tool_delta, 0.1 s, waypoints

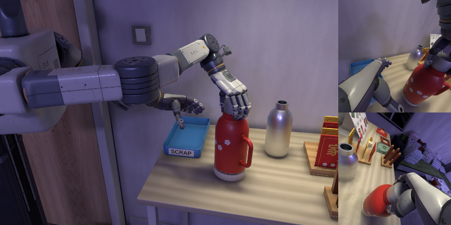R 188 409 850, 1 100 1, 72 0 -69, 55, tips 15 12 124, 20 82 125, 4 83 126, -13 75 121, -28 78 110. L 66 464 917, 64 67 -38, -51 1 -86, 96, tips 15 30 113, 21 -123 113, 4 -123 114, -12 -124 111, -29 -119 90. Base. Camera 1430, -2 43 90, 100 5 0

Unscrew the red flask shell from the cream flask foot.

R498499500500499543484t503545486i500473494m501485497r501495499l500500500 L500500499500500500499t500500499i500500500m500499499r500500500l500499499 B500500500
